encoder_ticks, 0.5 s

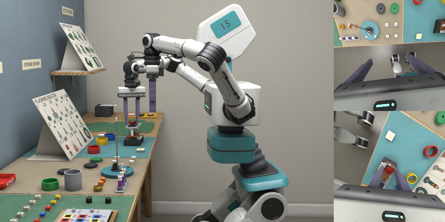R joints 127 27 -118 85 -56 85 126, 493 -150 122, 0 0 -100, 98 22 0, 41. L joints 147 36 -117 95 -46 98 -129, 397 193 243, 0 0 -100, 0 -100 0, 128. Torso joints 207. Base. Camera 414 1798 476, -5 -99 -15, -100 5 0
3497,2351,705,3015,1408,3016,3483,41,3725,2463,717,3125,1529,3167,575,128,207,0,0,2048

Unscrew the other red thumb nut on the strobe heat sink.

3518,2337,671,3012,1434,2997,3735,1,3724,2463,717,3125,1528,3166,574,128,207,0,0,2048
